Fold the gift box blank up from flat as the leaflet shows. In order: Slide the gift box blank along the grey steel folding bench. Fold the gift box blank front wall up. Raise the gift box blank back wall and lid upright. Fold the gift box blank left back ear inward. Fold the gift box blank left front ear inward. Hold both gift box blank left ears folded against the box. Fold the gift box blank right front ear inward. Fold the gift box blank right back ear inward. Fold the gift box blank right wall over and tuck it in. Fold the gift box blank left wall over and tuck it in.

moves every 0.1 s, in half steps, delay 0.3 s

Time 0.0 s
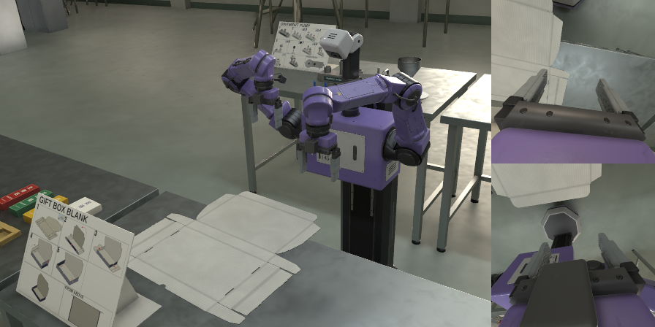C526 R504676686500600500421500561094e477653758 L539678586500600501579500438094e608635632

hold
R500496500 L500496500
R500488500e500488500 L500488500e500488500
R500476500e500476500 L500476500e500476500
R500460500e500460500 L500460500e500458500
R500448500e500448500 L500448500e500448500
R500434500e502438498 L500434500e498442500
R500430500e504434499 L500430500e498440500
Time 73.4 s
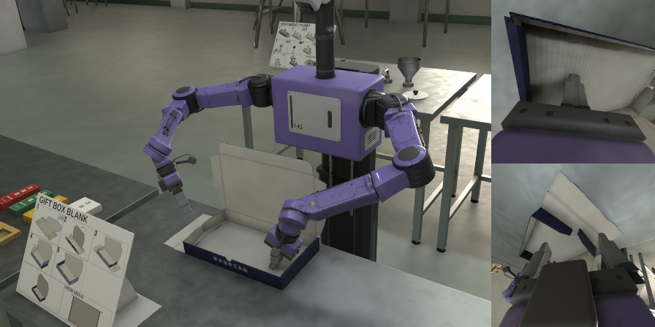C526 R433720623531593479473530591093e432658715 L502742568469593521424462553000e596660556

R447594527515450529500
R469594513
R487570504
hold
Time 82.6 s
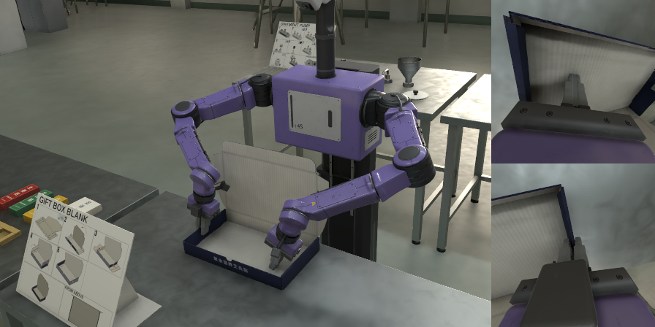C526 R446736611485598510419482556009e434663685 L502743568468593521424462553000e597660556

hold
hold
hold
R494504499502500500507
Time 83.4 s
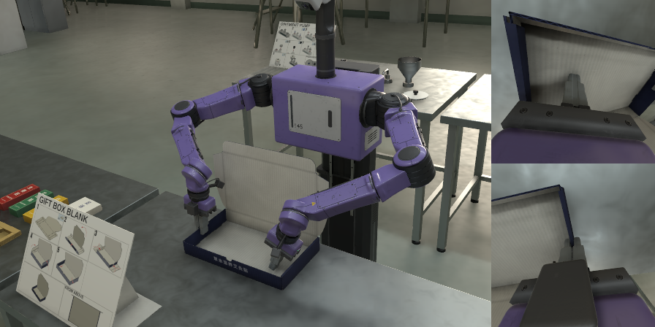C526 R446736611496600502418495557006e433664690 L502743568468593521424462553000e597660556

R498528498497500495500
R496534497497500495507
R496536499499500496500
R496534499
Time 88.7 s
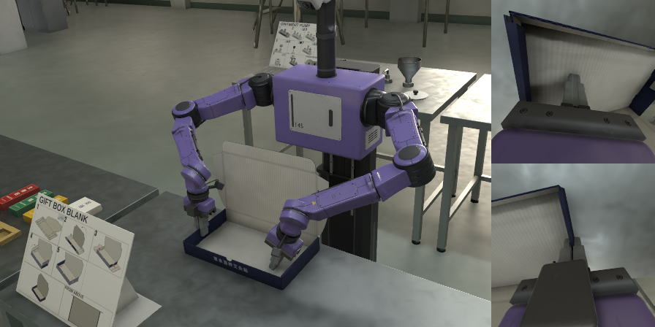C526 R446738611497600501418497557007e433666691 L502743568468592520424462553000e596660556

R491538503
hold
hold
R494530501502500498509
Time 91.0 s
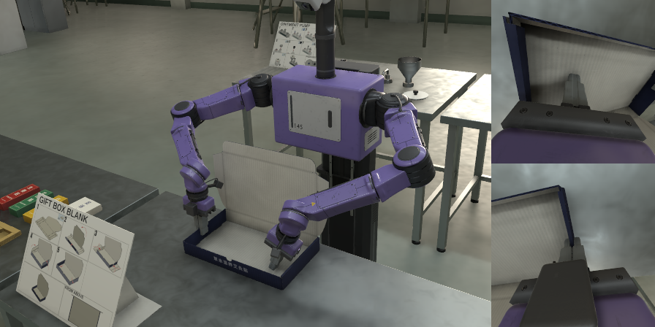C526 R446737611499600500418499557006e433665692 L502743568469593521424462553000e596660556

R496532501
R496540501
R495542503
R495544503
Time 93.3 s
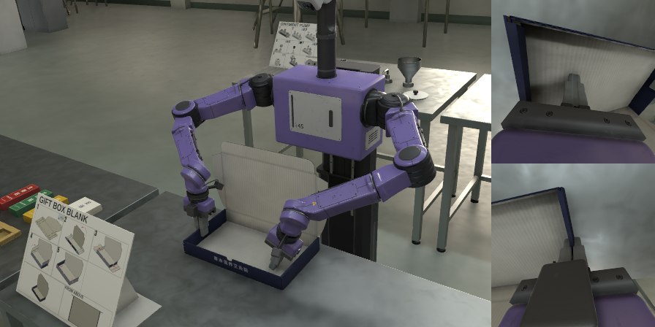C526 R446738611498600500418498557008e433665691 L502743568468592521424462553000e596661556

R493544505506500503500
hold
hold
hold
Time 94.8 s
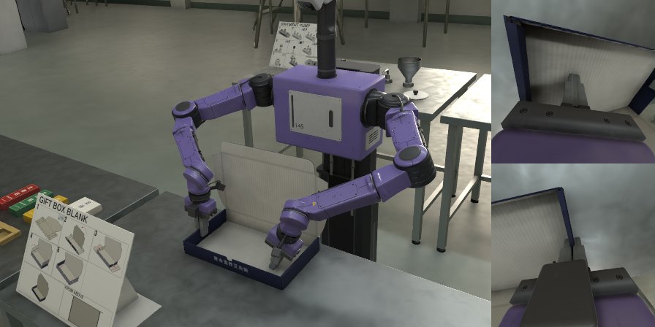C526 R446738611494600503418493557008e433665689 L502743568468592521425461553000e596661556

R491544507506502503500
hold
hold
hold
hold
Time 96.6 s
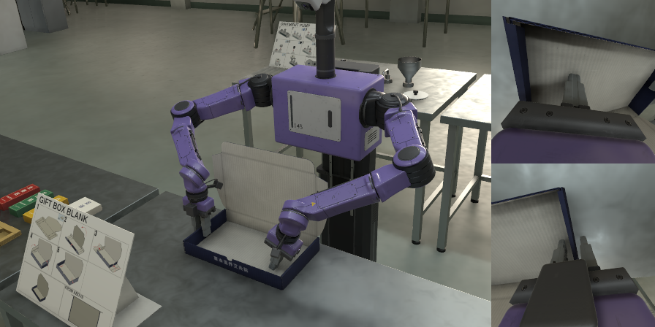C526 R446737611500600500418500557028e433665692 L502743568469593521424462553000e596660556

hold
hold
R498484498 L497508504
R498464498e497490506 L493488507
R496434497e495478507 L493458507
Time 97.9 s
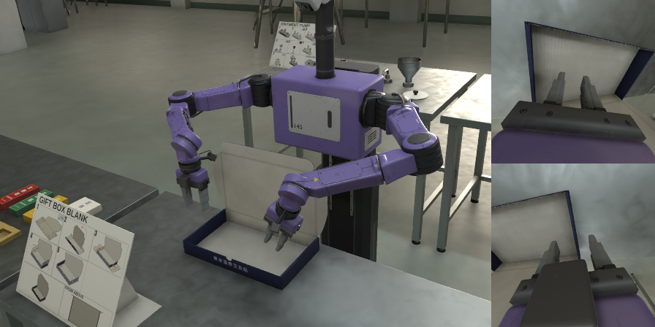C526 R444710611505600496418507557072e431656696 L504720567469593522424462553045e601650555

R466482510477500468500 L583448443504500501512
R479490506 L571458451504502501500e564502517
L558468459e550506515
R496498501 L539480474e531506509
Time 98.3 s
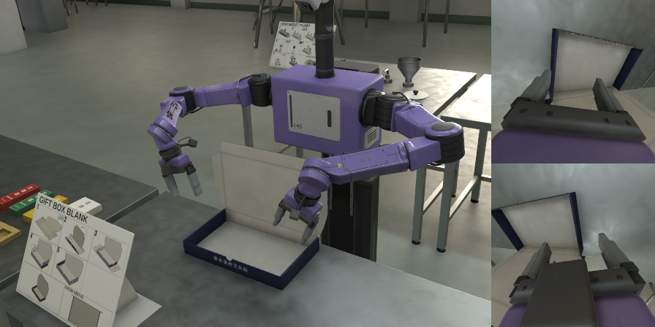C526 R437702614527594481422533554094e431655707 L516707558467592522425461552093e615645556

Le515502505
Re500504500 L509496495500500500500
L502500498e500500500
Le498500500
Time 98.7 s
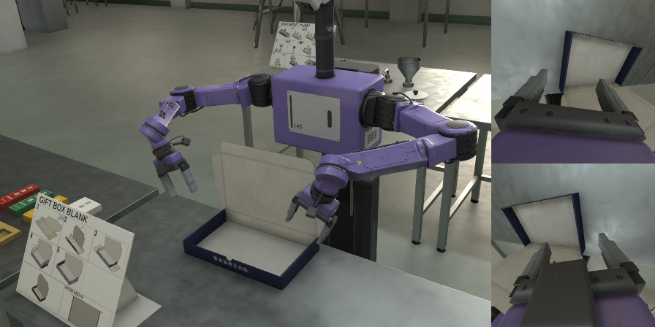C526 R435701614533592477425540552094e431655710 L525701552467591523425459552093e624645559

hold
hold
hold
hold
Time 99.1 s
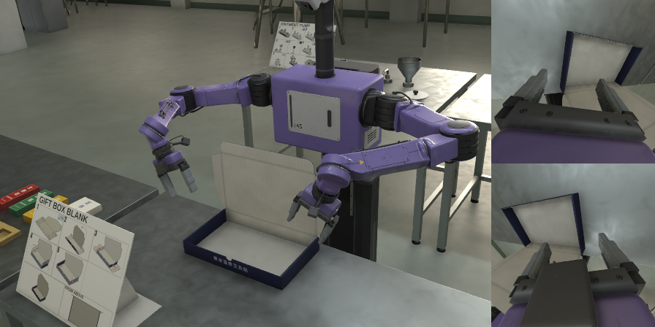C526 R435701615533592477425540552094e431655710 L525701552467591523425459552093e625645559

hold
R501500504 L502498502
L504498503
R501498504
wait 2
R500500500500500498500
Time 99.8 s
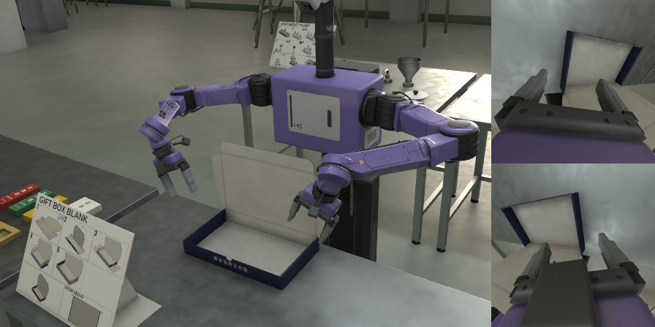C526 R435701615533592477425540552094e431655710 L526701552467591523425459552093e625645559

hold
hold
hold
hold
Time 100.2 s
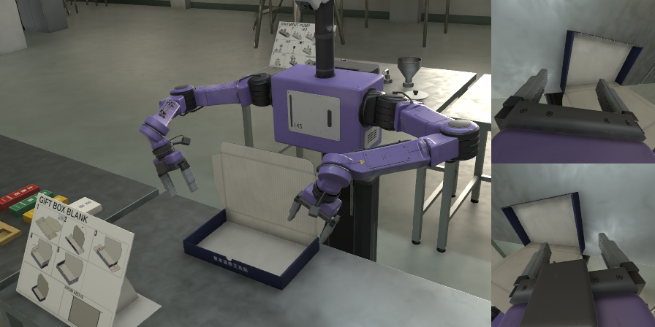C526 R435701615533592477425540552094e431655710 L526701552467591523425459552093e626645559

hold
hold
hold
hold
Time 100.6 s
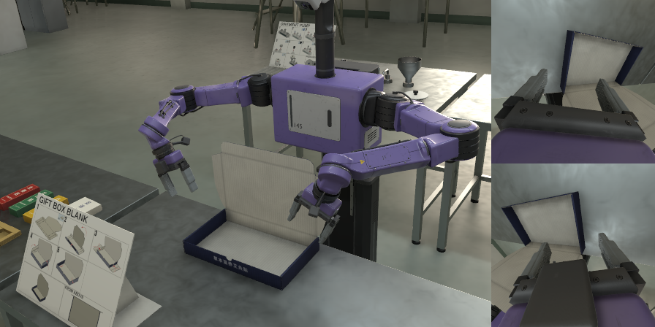C526 R435701615534591477425541552094e431655710 L526701552467591523425459552093e626645559

hold
hold
hold
hold
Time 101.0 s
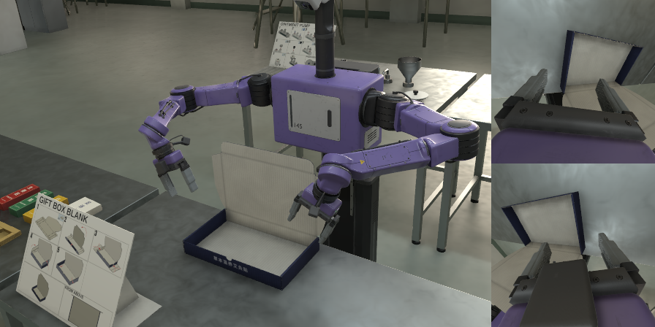C526 R435701615534591477425541552094e431655710 L526701552467591523425459552093e626645559

done
